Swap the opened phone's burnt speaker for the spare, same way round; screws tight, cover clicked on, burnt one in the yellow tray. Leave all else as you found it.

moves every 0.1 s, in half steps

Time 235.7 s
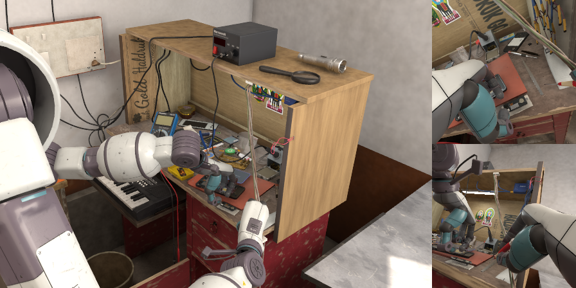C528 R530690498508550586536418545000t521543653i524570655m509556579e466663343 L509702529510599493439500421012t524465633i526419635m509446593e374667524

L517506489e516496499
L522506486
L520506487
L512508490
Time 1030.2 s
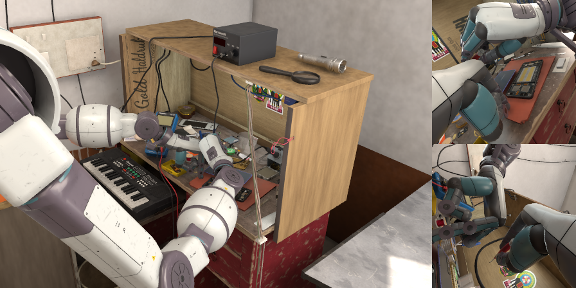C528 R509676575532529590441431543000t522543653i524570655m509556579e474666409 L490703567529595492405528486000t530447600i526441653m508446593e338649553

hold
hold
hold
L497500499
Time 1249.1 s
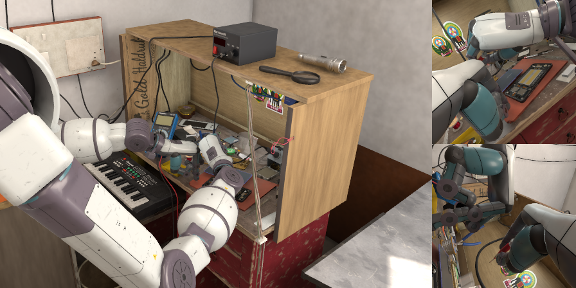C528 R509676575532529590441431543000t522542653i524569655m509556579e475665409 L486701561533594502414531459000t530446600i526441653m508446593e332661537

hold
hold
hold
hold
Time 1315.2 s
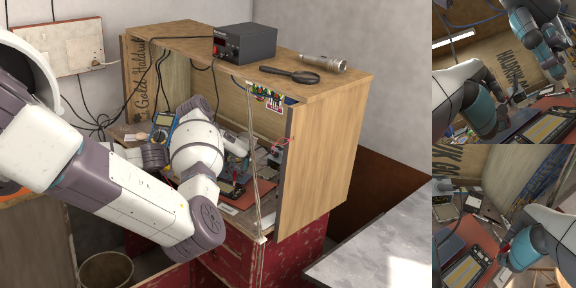C528 R520683537506600504595496470000t521543653i524569655m509556579e490649429 L510692569573566521442574466000t524455633i527428636m509446592e346672520

hold
R500500500499500498500
L500500500
R498494501
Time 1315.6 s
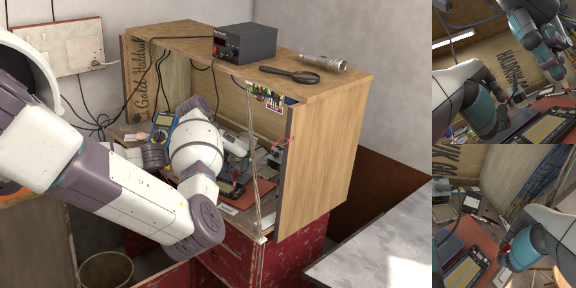C528 R521683537507600503595495470000t521543653i524569655m509556579e489648430 L510692568573566521442574466000t524455633i527428636m509446592e346672520

R500490500500494500500
R503490501500456500500
R503496501500416500500e562482408
R505498497501394502500
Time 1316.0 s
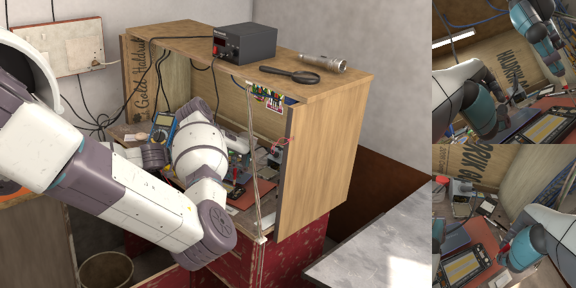C528 R521682538506600504600494508000t521543653i524569655m509556579e495647422 L510692569573566521442574466000t524455633i527428636m509446592e346672520

R503498498502388503500t503514496e576460382
R503500501502388503500
R502500503502388503500e566442407
R502500503503396505500
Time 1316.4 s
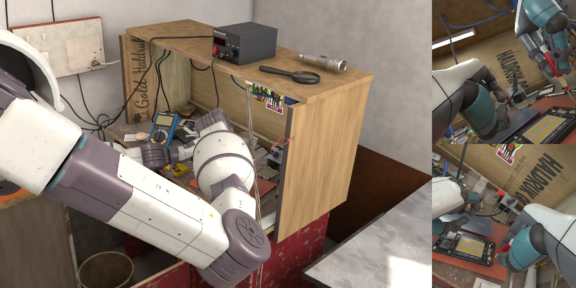C528 R521682538501600505565495576000t522543653i524569655m509556579e509637402 L510692568573566521442574466000t524455633i527428636m509446592e346672520

R506500501503404505500
R504500499503428505500
R504498499505464504500e522468486
hold
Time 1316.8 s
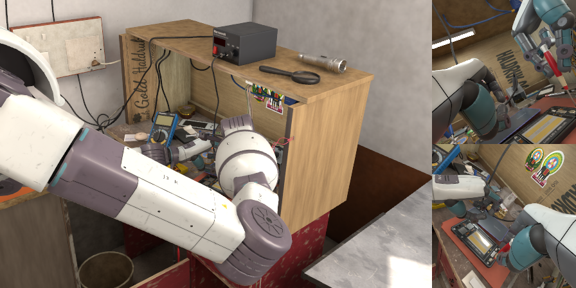C528 R521682539498600506530495595000t522543653i524569655m509556579e517628396 L510692568573566521442574466000t524455633i527428636m509446592e346672520

R500500500501498502500
hold
R501500502501500502500
hold
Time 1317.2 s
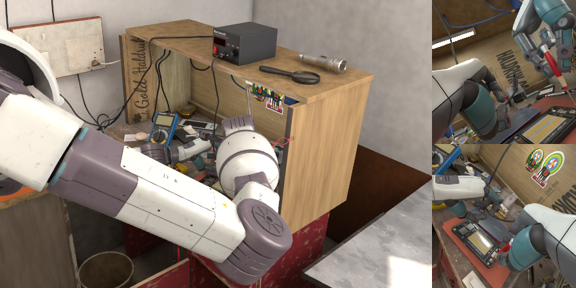C528 R521682539497600507530495595000t522543653i524569655m509556579e517627396 L510692568573566521442574466000t524455633i527428636m509446592e346672520

hold
hold
R499504498
hold
R500506500
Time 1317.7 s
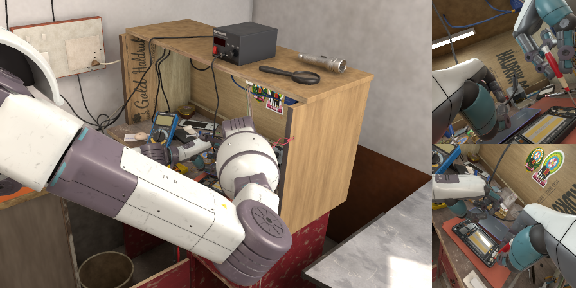C528 R521682539497600507530495595000t522543653i524569655m509556579e517628395 L510692568573566521442574466000t524455633i527428636m509446592e346672520

R501504502
R500506500
hold
hold
R499502498500524500500
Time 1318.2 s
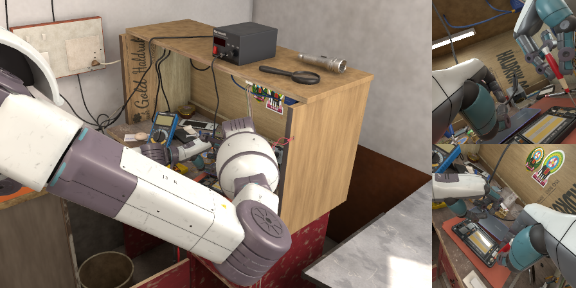C528 R521683539497600507530495595000t522543653i524569655m509556579e517628396 L510692568573566521442574466000t524455633i527428636m509446592e346672520

R499502498500550500500
R496502498500576500500
R496502498499590498500
R494502499499598498500e444558565
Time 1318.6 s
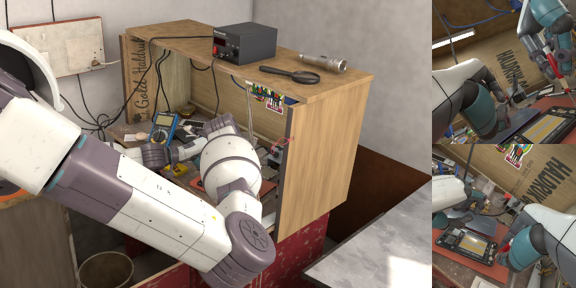C528 R521683538499600508570495572000t522543653i524569655m509556579e509638399 L510692568573566521442574466000t524455633i527428636m509446592e346672520

R496502501498600497500
R497500499498600497500
R494500499498598497500e437534605
R494500499496596498500
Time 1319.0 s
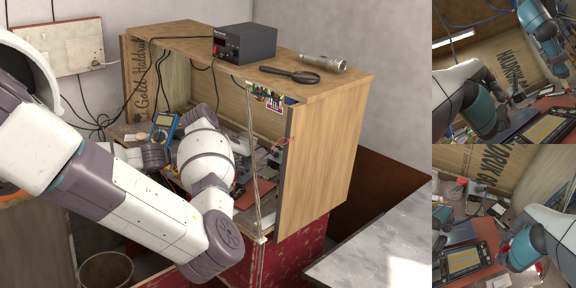C528 R521683537503600507599496511000t522543653i524569655m509556579e497647416 L510692568573566521442574466000t524455633i527428636m509446592e346672520

R496500501496586498500
R497498502495556496500
hold
R502494499
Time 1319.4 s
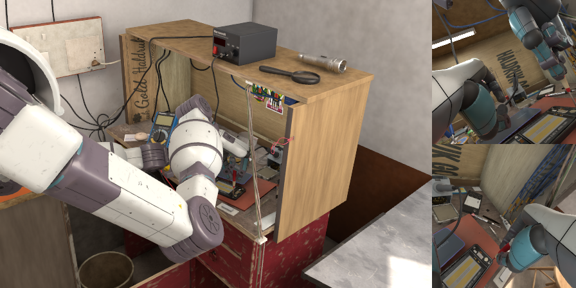C528 R520683537506600504595495470000t522543653i524569655m509556579e489649430 L510692569573566521442574466000t524455633i527428636m509446592e346672520

R502492499499494498500
R501492502500458500500e537486454
R502496503498416501500e565478410
R506498498498394501500
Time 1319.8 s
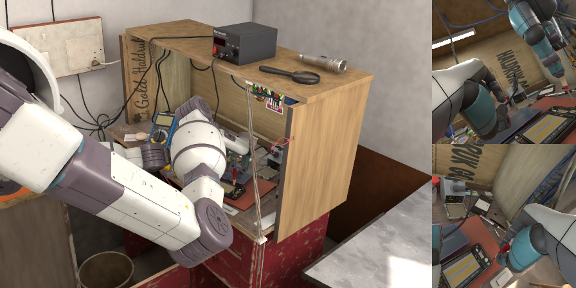C528 R521682538506600504600494498000t522543653i524569655m509556579e495646422 L510692569573566521442574466000t524455633i527428636m509446592e346672520

R503500498501388502500e573464381
R503500501502386503500
R504498502503388505500
R502500503503396505500e559440429
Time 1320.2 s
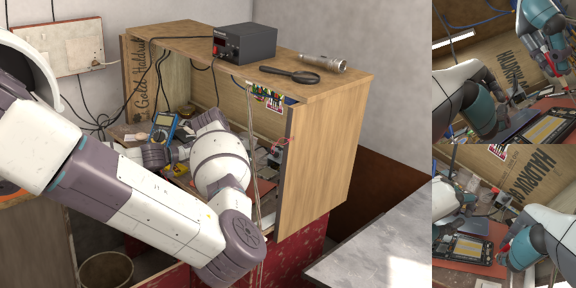C528 R521682538502600505572496569000t522543653i524569655m509556579e509638402 L510692568573566521442574466000t524455633i527428636m509446592e346672520

R504500502503404505500
R504498502503428505500
R504498499503464505500
hold
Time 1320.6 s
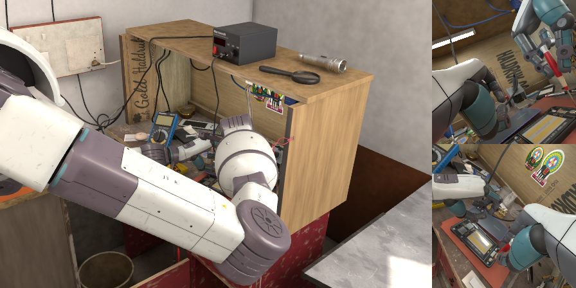C528 R521682539498600505530496595000t522543653i524569655m509556579e517628396 L510692568573566521442574466000t524455633i527428636m509446592e346672520

hold
hold
R500500500501500502500
hold
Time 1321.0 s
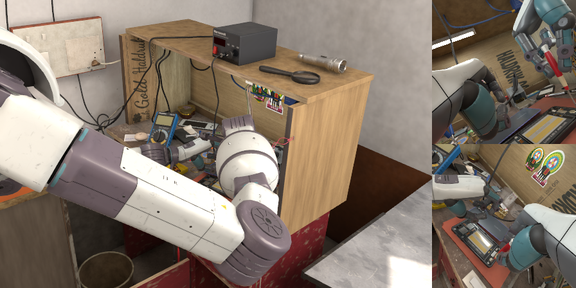C528 R521682539497600506530495595000t522543653i524569655m509556579e517628396 L510692568573566521442574466000t524455633i527428636m509446592e346672520

R501502502
R499504503
R498504501
R498504501
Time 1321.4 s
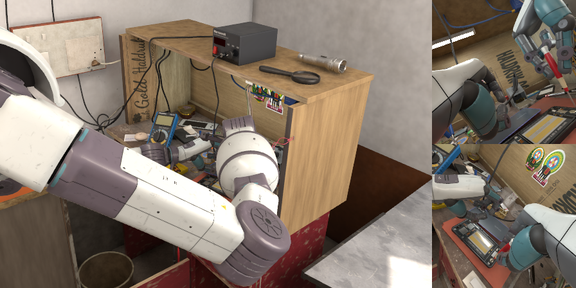C528 R521682539497600506530495595000t522543653i524569655m509556579e516628396 L510692568573566521442574466000t524455633i527428636m509446592e346672520

R500504500
R500504500
R500504500
hold
hold
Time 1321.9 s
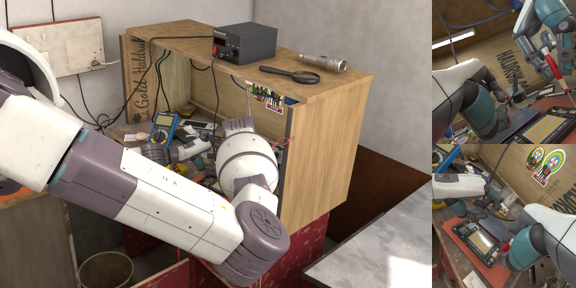C528 R521683539497600506530495595000t522543653i524569655m509556579e516629396 L510692568573566521442574466000t524455633i527428636m509446592e346672520

R499502498500524500500
R498502497500550500500
R495502496500576500500e461550521
R496502498499590498500
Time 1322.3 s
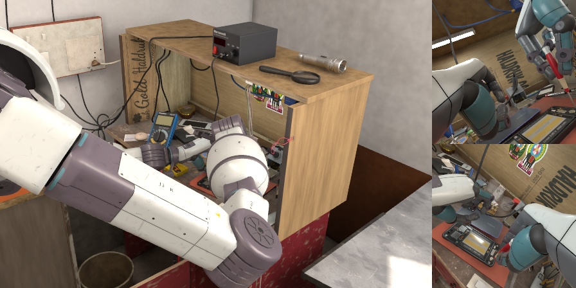C528 R521683538497600507557496582000t522543653i524569655m509556579e512635397 L510692568573566521442574466000t524455633i527428636m509446592e346672520

R497502499499598498500
R496502501498598497500e441552581
R496500498498600497500
R496500498497600495500e437532605
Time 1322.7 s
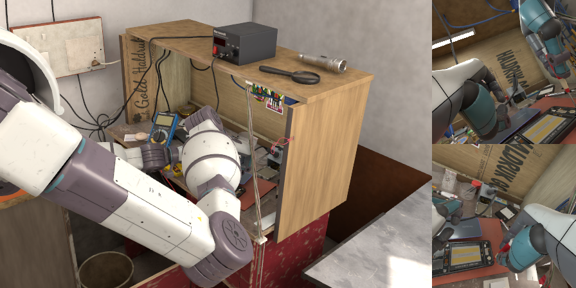C528 R521683538501600508596496528000t522543653i524569655m509556579e500645411 L510692568573566521442574466000t524455633i527428636m509446592e346672520

R496500501496596498500
R497500502496586498500
R496500501496556498500
hold
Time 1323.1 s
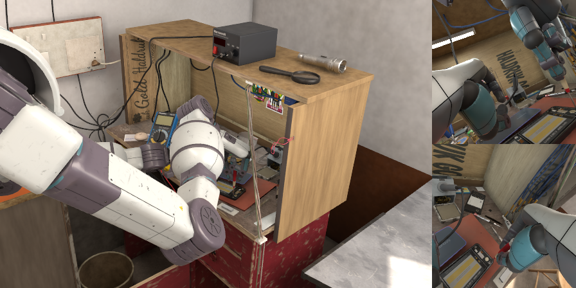C528 R520683537504600505597497475000t522543653i524569655m509556579e489649429 L510692569573566521442574466000t524455633i527428636m509446592e346672520

hold
hold
R501496502
R499490503499494498500e512490497
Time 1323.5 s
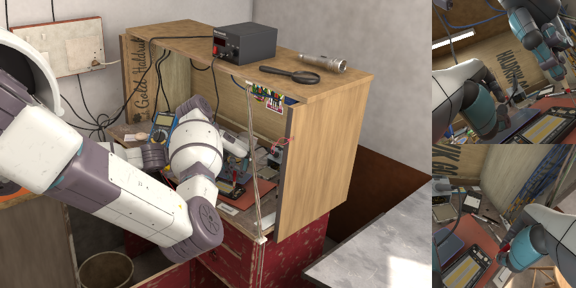C528 R520683537506600504595496470000t522543653i524569655m509556579e489649430 L510692568573566521442574466000t524455633i527428636m509446592e346672520

R501490502499458498500e538486456
R503494501500416500500e563482409
R505502497499394503500
R503500498501388502500e571464382
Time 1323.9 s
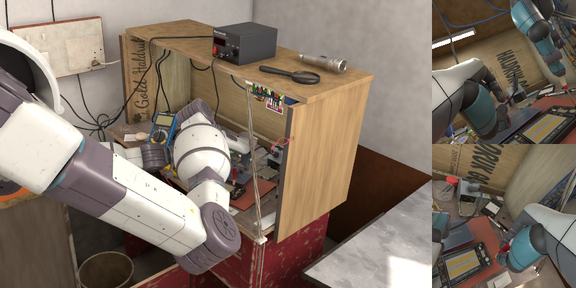C528 R520682538505600504600495508000t522543653i524569655m509556579e499646416 L510692569573566521442574466000t524455633i527428636m509446592e346672520

R503500501502388503500
R504498502502388503500e568442406
R504500502503396505500
R504502502503404505500
